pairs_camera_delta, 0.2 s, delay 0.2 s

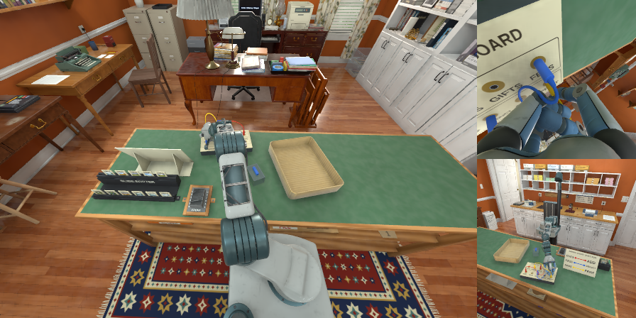R -201 -164 1005, -41 -8 91, -36 -90 -24, 0, tips 0 21 131, 10 0 157, 0 -19 96, -10 0 156. Base. Head 1 51. Camera 752, 0 -63 -77

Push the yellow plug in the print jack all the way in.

position x=+0 y=-1 z=-2 rotation rx=-1.3 ry=+0.6 rz=-0.2 thumb thumb_x=+0 thumb_y=+6 thumb_z=-6 index index_x=-19 index_y=+0 index_z=-11 middle middle_x=+0 middle_y=-5 middle_z=+1 ring ring_x=+18 ring_y=+0 ring_z=-11 | base forward=+0 left=+0 turn_left=+0.0 | head pan=-0.1 tilt=+0.0
